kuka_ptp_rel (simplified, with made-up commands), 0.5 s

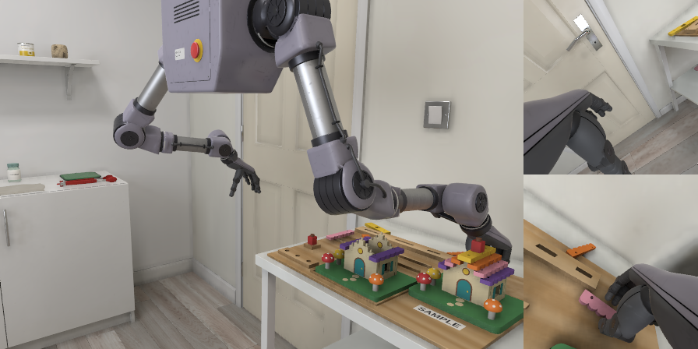R joints -1 19 85 14 -48 8, 477 -419 828, 1 -1 -100, 99 -14 1, 30, tips 15 24 124, 22 70 125, 5 69 125, -11 40 66, -27 37 60. L joints -32 33 119 15 -48 21, 329 387 892, 0 1 -100, -100 0 0, 96, tips 15 12 123, 26 -105 124, 5 -106 125, -16 -106 122, -40 -102 103. Torso joints 575. Base. Camera -496 -839 1237, 58 79 -18, 81 -59 1

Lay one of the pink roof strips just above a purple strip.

R: PTP_REL {A1 0.30, A2 -0.36, A3 -1.47, A4 -0.03, A5 1.13, A6 -0.48}
R: GRIP(28.9)
R: SET_thumb({thumb_x 1.0, thumb_y 1.0, thumb_z 0.0})
L: PTP_REL {A1 -0.04, A2 0.10, A3 0.02, A4 0.01, A5 0.02, A6 0.08}
